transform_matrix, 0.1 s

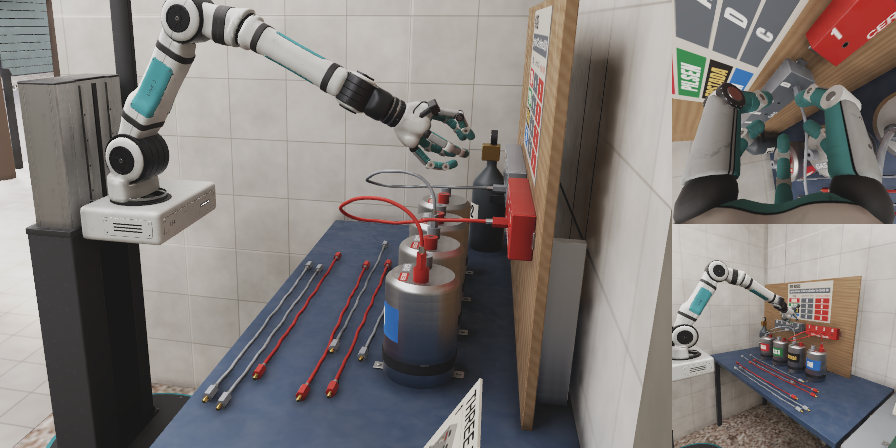R 814 14 384, 83 30 -47, -54 25 -80, 54, tips 0 -35 147, 33 -10 146, 20 28 147, -21 28 146, -33 -11 147. Base. Camera 867 -1380 635, -21 93 -29, 97 23 0
matrix: 0.125 -0.542 0.831 0.814 -0.921 0.247 0.300 0.014 -0.368 -0.803 -0.468 0.384; gripper: 0.054; thumb: 0.000 -0.035 0.147; index: 0.033 -0.010 0.146; middle: 0.020 0.028 0.147; ring: -0.021 0.028 0.146; little: -0.033 -0.011 0.147
base: 0.000 0.000 0.000

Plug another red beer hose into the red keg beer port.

matrix: 0.253 -0.519 0.816 0.778 -0.956 -0.004 0.294 0.000 -0.150 -0.855 -0.497 0.393; middle: 0.020 0.028 0.146; ring: -0.021 0.028 0.147
